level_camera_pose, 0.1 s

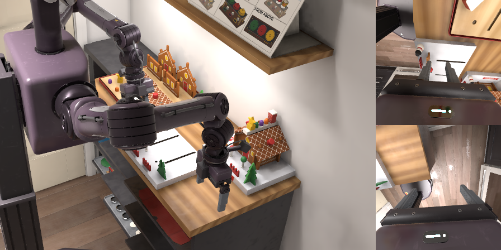R 121 977 1015, 0 100 0, 45 0 -89, 110. L -104 1050 1477, 19 94 -29, 84 0 54, 36. Base. Camera 1169, 3 59 80, 100 -6 0
R530744504500600500545500411110 L474762619519594471584500554036 B500500500

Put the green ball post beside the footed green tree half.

L471764631518594471584500554036
